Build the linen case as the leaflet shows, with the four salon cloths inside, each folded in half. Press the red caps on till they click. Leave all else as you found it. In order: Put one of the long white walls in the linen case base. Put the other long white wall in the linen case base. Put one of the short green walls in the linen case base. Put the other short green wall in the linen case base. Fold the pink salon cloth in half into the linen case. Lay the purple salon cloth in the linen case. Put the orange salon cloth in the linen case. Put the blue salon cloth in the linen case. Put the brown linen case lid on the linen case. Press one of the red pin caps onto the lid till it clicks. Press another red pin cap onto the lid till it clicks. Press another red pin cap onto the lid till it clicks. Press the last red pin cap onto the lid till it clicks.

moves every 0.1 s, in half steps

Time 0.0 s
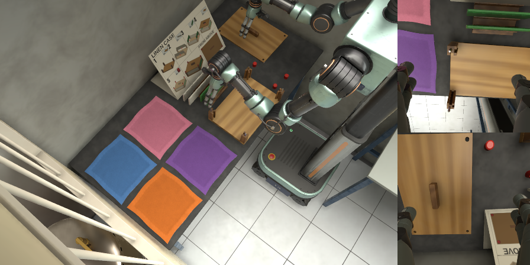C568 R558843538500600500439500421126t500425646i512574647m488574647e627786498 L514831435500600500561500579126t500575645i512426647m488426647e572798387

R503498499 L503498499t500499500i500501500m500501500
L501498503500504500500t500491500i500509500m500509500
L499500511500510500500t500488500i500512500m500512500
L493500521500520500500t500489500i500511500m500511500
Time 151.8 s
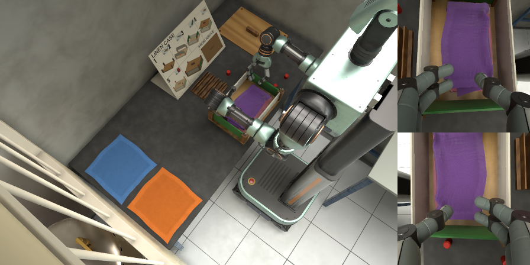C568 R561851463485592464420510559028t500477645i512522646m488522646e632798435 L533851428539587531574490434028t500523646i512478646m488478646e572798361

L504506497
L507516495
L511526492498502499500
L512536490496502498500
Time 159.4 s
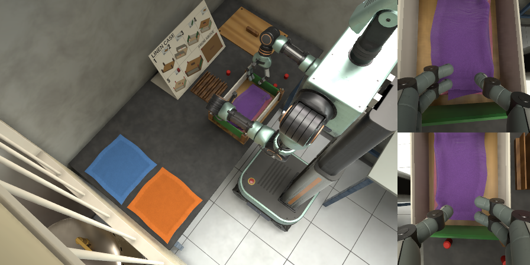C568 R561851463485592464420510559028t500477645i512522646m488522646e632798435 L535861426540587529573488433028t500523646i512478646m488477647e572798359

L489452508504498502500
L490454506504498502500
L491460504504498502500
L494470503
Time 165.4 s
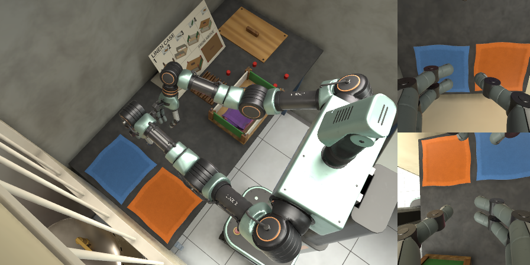C568 R462812386486589457422517561028t500477645i512522646m488522646e546762383 L440812368498600501573502432028t500523646i512478646m488478647e502761316

L508498506 B445539520
B448537519
B453533518
B459529516
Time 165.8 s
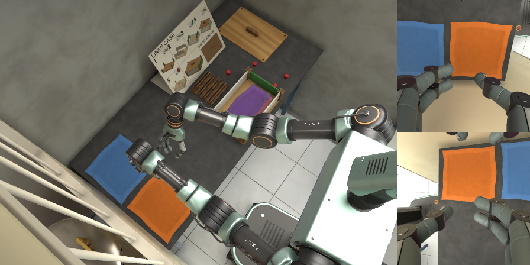C568 R469813354488589456419517557028t500477645i512522646m488522646e552761356 L448812335498600501577502436028t500523646i512478646m488478647e512760286

B468523512
B478517509
B488509505
hold
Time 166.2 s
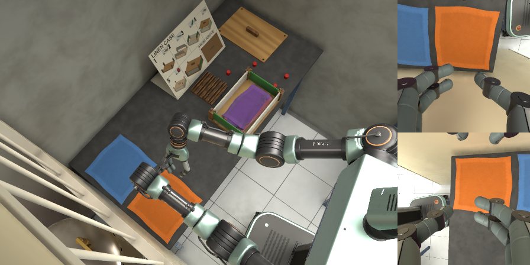C568 R472812338489589456418516554028t500477645i512522646m488522646e556761344 L452812318498600501579502439028t500523646i512478646m488478647e517760272

hold
hold
hold
hold
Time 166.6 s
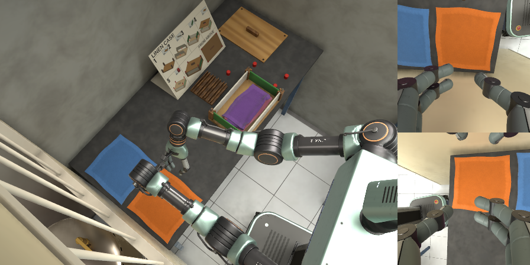C568 R472813340489589456418517554028t500477645i512522646m488522646e556761344 L451813321498600501579502439028t500523646i512478646m488478647e517760272

hold
hold
hold
hold
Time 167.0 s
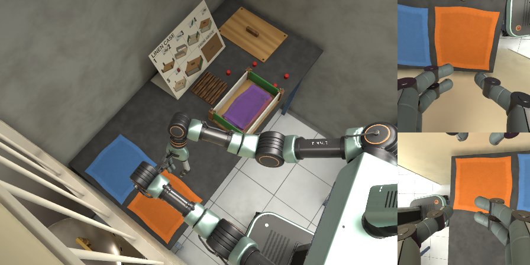C568 R472812339489589456418517554028t500477645i512522646m488522646e556761343 L452812319498600501579502439028t500523646i512478646m488478647e518760272

hold
hold
R505500496 L505502496
R505510496e496506503 L506510497e496506500
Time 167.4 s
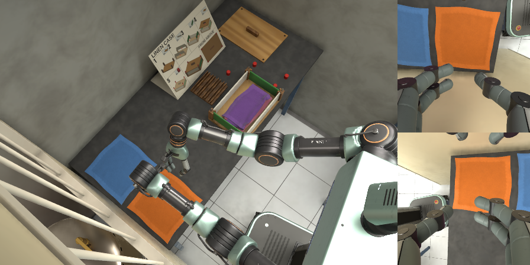C568 R472813339489589456418517554028t500477645i512522646m488522646e556761343 L452813320498600501579502439028t500523646i512478646m488478647e518760272

R505520498e495518504 L504520497e495518502
R504530500e495528504 L503530499e495528502
R502538501e495532504 L502536501e495532502
R503548499e495538504 L503548499e496538500
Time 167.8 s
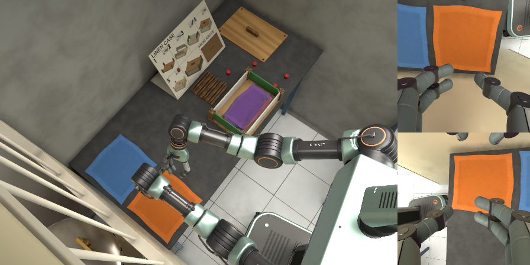C568 R472818339489589456418517554028t500477645i512522646m488522646e556768343 L452818320498600501579502439028t500523646i512478646m488478647e518767272

R503552499e497538505 L504552497e496540500
R504550497e497538505 L504550497e496538500
R504544497e496538503 L504544497e496538500
R505540498e496538503 L504540497e495536502
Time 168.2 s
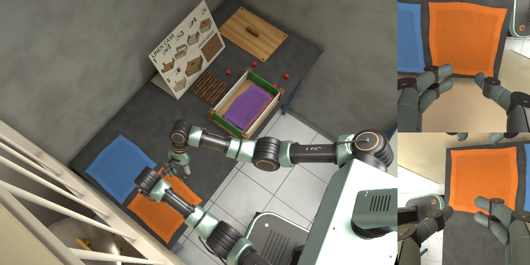C568 R472830339489589456418517554028t500477645i512522646m488522646e556777343 L452830320498600501579502439028t500523646i512478646m488478647e518776272

R504540500e495536504 L504540497e496536500
R503542499e495536504 L503542499e496536500
R503542499e495538504 L503544499e495538502
R504540497e496540503 L503540499e495538502
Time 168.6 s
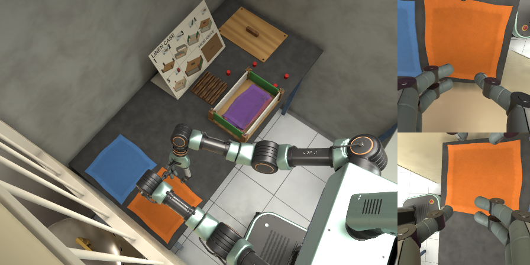C568 R472839339489589456418517554028t500477645i512522646m488522646e556786343 L452839320498600501579502439028t500523646i512478646m488478647e517785272

R504542497e496538503 L504542497e496538500
R504540497e496536503 L504540497e496538500
R504540500e495536504 L504542497e496536500
R504538500e495536504 L503540499e495536502
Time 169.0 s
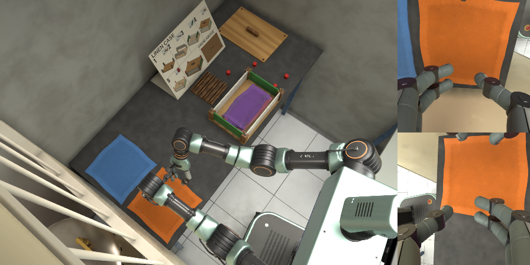C568 R472848339489589456418517554028t500477645i512522646m488522646e556795343 L452848319498600501579502439028t500523646i512478646m488478647e518795272

R503542499e495538504 L503540499e495536502
R503542499e496538503 L503540499e496538500
R503542499e496538503 L504542497e496538500
R504542497e496538503 L504542497e497538501
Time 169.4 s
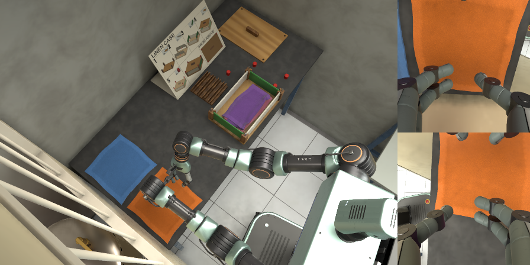C568 R472858339489589456418517554028t500477645i512522646m488522646e556804343 L452857320498600501579502439028t500523646i512478646m488478647e517804272

R504540497e496538503 L504540497e496538500
R504540497e496538503 L503542499e496538500
R504542500e498538504 L503542499e496538500
R504540500e497538505 L503540499e496538500
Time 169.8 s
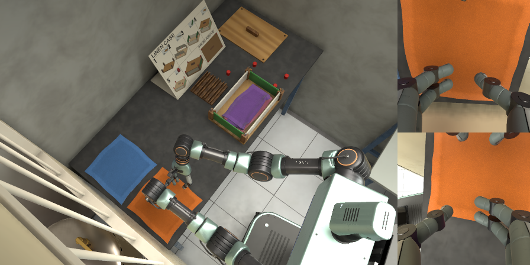C568 R472867339489589456418517554028t500477645i512522646m488522646e556814343 L452867319498600501579502439028t500523646i512478646m488478647e517813272

R503540499e497536505 L503538499e496536500
R503540499e496536503 L504540497e496538500
R503536499e496536503 L504536497e497538501
R503528499e496538503 L503528499e496536503
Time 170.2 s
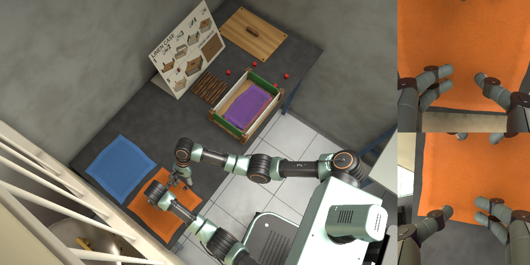C568 R472875339489589456418517554028t500477645i512522646m488522646e556823343 L452875319498600501579502439028t500523646i512478646m488478647e518822272

R503518499e496526503 L503518499e495524502
L503508499
L503500499
hold
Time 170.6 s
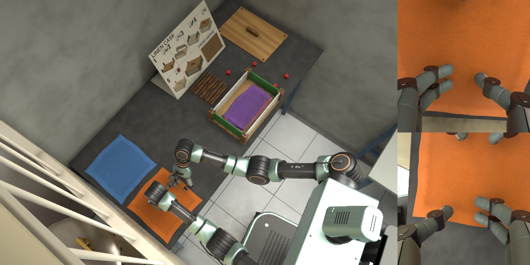C568 R472878339489589456418517554028t500477645i512522646m488522646e556827343 L452877320498600501579502439028t500523646i512478646m488478647e517826272

hold
hold
R503500499
R503502499
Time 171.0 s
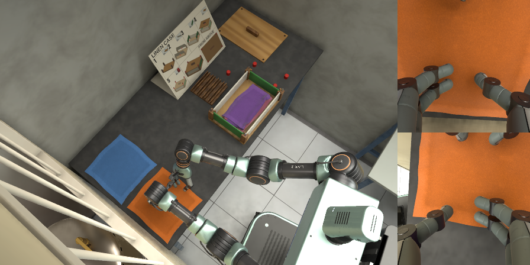C568 R472878339489589456418517554028t500477645i512522646m488522646e556826343 L452878320498600501579502439028t500523646i512478646m488478647e517826272

R504506497
R504510497497500501500
R505512496497498501500
R504512497497498501500
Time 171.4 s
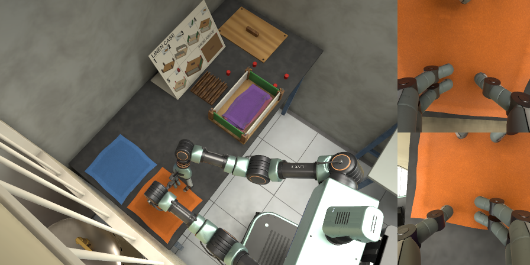C568 R472880339489588455417517554028t500477645i512522646m488522646e556826344 L452878320498600501579502439028t500523646i512478646m488478647e517826272

R505512496
R504510497498500499500
R504510497
R503506499
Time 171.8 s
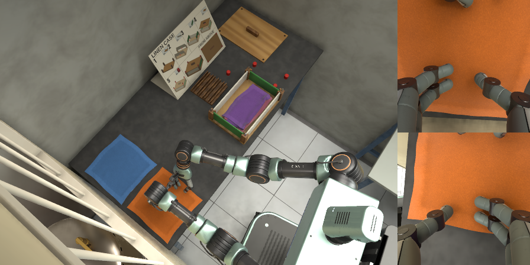C568 R472883338490588454417518553028t500477645i512522646m488522646e555826344 L452878320498600501579502439028t500523646i512478646m488478647e517826272

R504508497
R503506499
hold
R505502498
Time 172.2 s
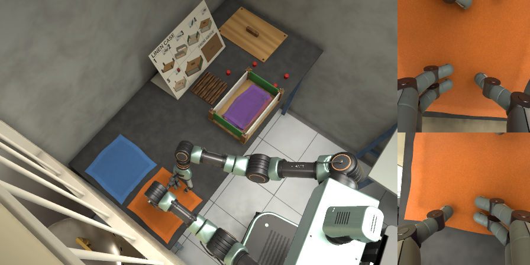C568 R472884338490588454417518553027t500477645i512522646m488521646e555825345 L452878320498600501579502439028t500523646i512478646m488478647e517826272

hold
Rm500502501
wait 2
R506500501m500502501
R507502504
R512502508m500502501
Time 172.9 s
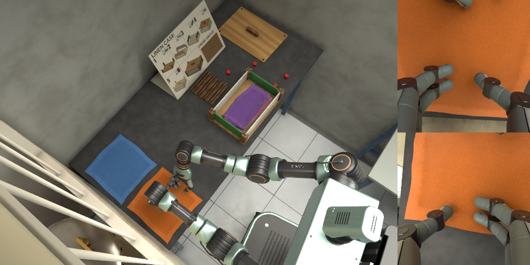C568 R472884338489588454417518553028t500477645i512522646m488521646e556826345 L452878319498600501579502439028t500523646i512478646m488478647e517825272

R516502513
R521502520503500499500
R524502524m500502500
R525502526
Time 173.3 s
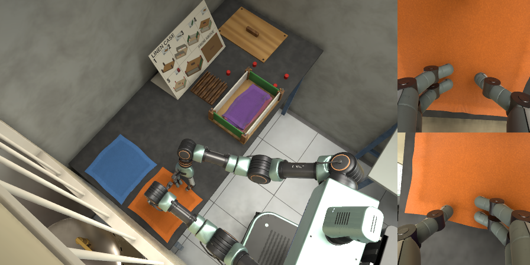C568 R475884341489588454417517553028t500477645i512522646m488522647e558829345 L452878319498600501579502439028t500523646i512478646m488478647e517825272

R525502526502502496500
R523502525
R523502525m500502501
R523502525503500499500
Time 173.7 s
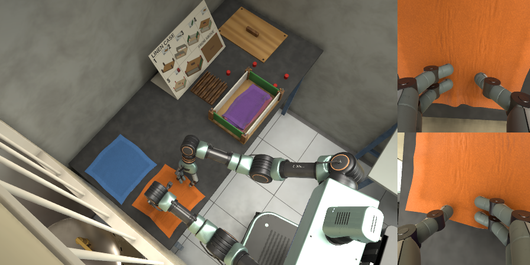C568 R478884346490589455417517553028t500477645i512522646m488522646e560832347 L452878319498600501579502439028t500523646i512478646m488478647e517825272

R523502525504500497500
R523502525
R523502525
R525502526
